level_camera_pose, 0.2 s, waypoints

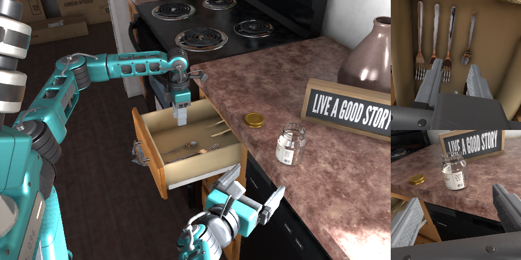R 111 548 488, 59 12 80, 80 0 -59, 94. L -74 683 899, -3 100 -1, -33 0 95, 36. Camera 1551, -2 63 77, 100 3 0
R528637372559512580580500441094 L481671475497600499467500595036

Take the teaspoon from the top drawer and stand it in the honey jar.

L475681477499600500463500593036
